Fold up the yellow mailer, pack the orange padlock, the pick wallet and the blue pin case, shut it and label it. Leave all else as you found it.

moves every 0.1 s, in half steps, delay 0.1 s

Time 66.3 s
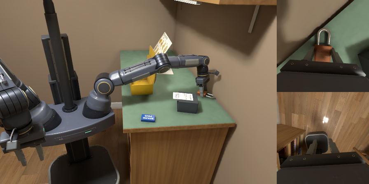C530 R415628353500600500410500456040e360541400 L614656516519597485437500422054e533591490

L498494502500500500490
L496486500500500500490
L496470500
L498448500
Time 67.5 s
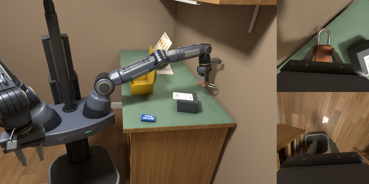C530 R415628353500600500410500456040e360541401 L613638516518597485437500422054e531587493

L475488482
L455480462e472422431
L431470442e451400420
L415468433500504500500e432396428
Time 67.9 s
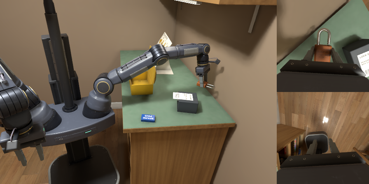C530 R415628353500600500410500456040e360541401 L608636510519597485437500422054e528578485

L404468426498506500500
L402468423500506500500
L404468426500506502500
L404466422500506502500
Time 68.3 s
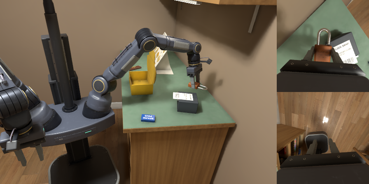C530 R415628353500600500410500456040e360541401 L588630494519597485435501424054e510556473

L404466422500506502500
L404468424500506500500
L404474424500506500500
L402478421498506500500
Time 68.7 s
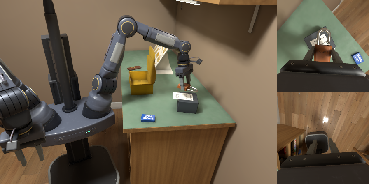C530 R415628353500600500410500456040e360541401 L568624477518597484431501427054e487541481

L404482426498506500500
L400486425500506500500
L400492427500504500500
L396498425500506502500
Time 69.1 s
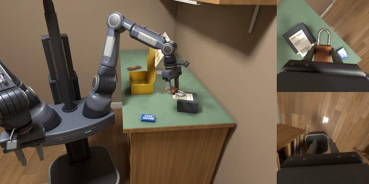C530 R415628353500600500410500456040e360541400 L547622461517597483428501430054e473541505

L400502429500506502500
L398506429500506500500
L397506431498506500500
L397506431498506502500
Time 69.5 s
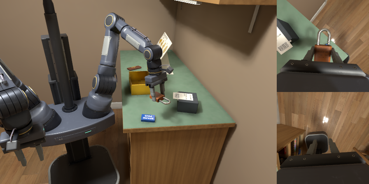C530 R415628352500600500410500456040e360541400 L526624445517597483425501434054e468543513

L398508429498506502500
L396508429500506500500
L405506434500506500500
L417506443500504502500
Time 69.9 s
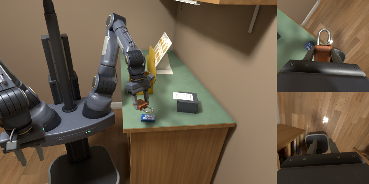C530 R415628352500600500410500456040e360541400 L504626430516597482422501437054e470543512

L434504454
L449502466
L470498479
L489496493
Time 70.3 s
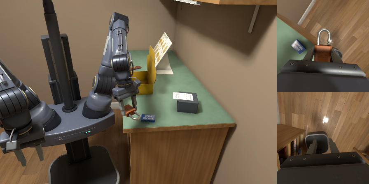C530 R415628352500600500410500456040e360541400 L491628421515597481422501438054e475542505

L498496500
hold
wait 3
L500498502
hold
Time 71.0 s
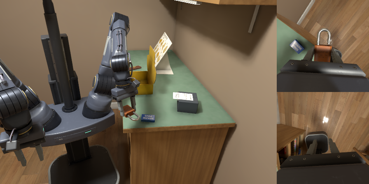C530 R415628352500600500410500456040e360541400 L491628420515597481422500438054e475541504

hold
hold
B499500502
B496501510
B492502522
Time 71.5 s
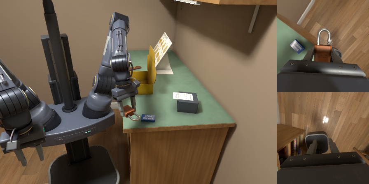C530 R415628353500600500410500456040e360541401 L491628421515597481422500437054e475541504

B487503536
B483504548
B479505557
B476506567
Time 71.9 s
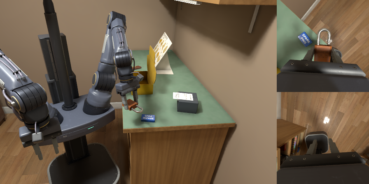C530 R427628361500600500416500446040e365541402 L495628438517597483430500429054e470541516

B474506571
B472506576
B472506576
B473506576
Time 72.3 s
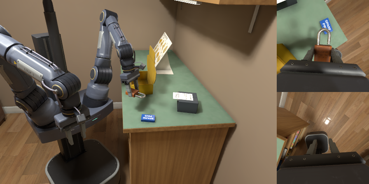C530 R447628380500600500430500429040e377541406 L496628470520597487447500415054e456541540

B475506570
B477505565
B481504554
B484504544
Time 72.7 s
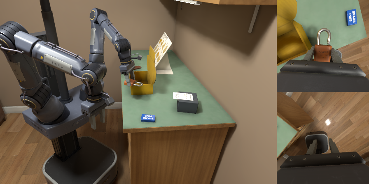C530 R461628402500600500446500416040e388541413 L491628499522597491465500406054e437541560

B489503531
B494502517
B497501509
B498503511
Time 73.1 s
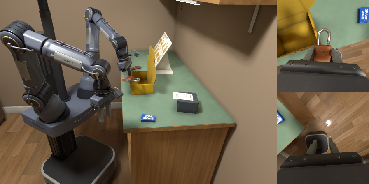C530 R466628411500600500453500412040e393541417 L488628511523597493473500404054e427541569

B498507522
B496512535
B494516547
B492519558
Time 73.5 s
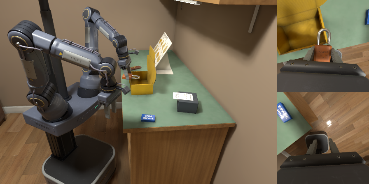C530 R473628420500600500459500409040e398541421 L487628521523597495480500402054e423541574

B491521567
B490523573
B489524575
B489524576
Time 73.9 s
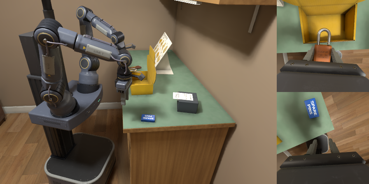C530 R487628450500600500479500402040e413541434 L481628552524597500500500400054e408541589

B489523574
B490522572
B491520564
B493518555
